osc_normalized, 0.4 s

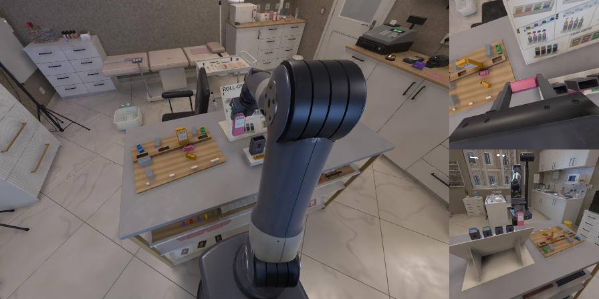R 568 -124 1133, 47 2 -88, 4 -100 0, 53. Base. Head -18 48. Camera 16 128 1575, 64 -21 -74, -32 -95 0

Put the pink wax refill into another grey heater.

[-0.159, -0.653, 0.064, 0.006, -0.002, -0.024, 0.21, 0.000, 0.000, 0.000, 0.000, 0.000]
